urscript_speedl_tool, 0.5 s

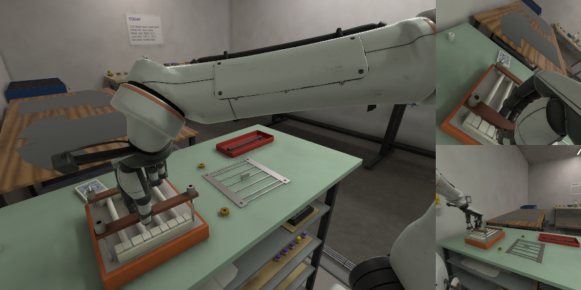R -169 324 371, 2 100 0, -58 1 81, 19, tips 22 47 177, 34 87 178, 9 87 178, -15 60 79, -31 59 72. Base. Camera 468, -1 42 91, 100 2 0

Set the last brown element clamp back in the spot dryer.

speedl(in_tool([-0.001, 0.000, 0.014, 0.00, 0.00, 0.00]), a=5)
rq_move(248)
set_thumb([0.000, 0.000, 0.000])
set_index([0.000, 0.000, 0.000])
set_middle([0.000, 0.000, 0.000])
set_ring([0.000, 0.000, 0.000])
set_little([0.000, 0.000, 0.000])
set_base([0.000, 0.000, 0.000])
